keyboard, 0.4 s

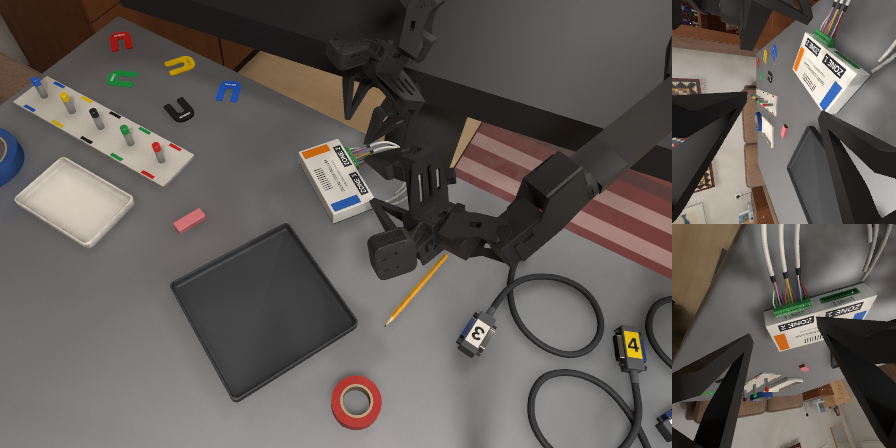R 57 619 563, -38 88 -27, 46 -7 -89, 59. L 70 570 417, -64 40 66, 20 91 -36, 66. Camera 689, 3 85 53, 100 -4 0

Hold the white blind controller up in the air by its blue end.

R> d2 f23 s9
